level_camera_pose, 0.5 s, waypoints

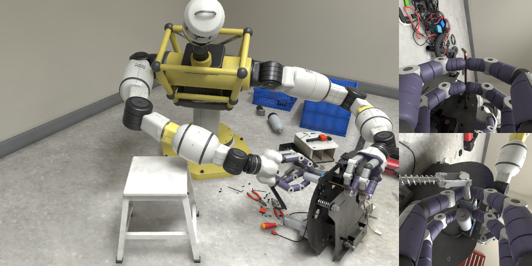R 474 874 1226, 94 29 20, 23 -93 30, 12, tips 30 -15 234, 29 22 234, -29 28 234, -29 -32 234. L 614 834 1052, -66 22 -72, -26 -96 -6, 0, tips 30 11 210, 29 -11 211, -29 -11 210, -29 12 211. Camera 1221, 1 49 87, 100 -2 0
R619719556594529520523407530012t500500500i500500500m500500500r500500500 L654708513434522428474404494000t500500500i500500500m500500500r500500500

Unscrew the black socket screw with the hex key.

R618719556593531520524408530000t500520491i499454473m499468488r499538484 L653709514456567440444427460000t500494496i500511494m500509494r500489493
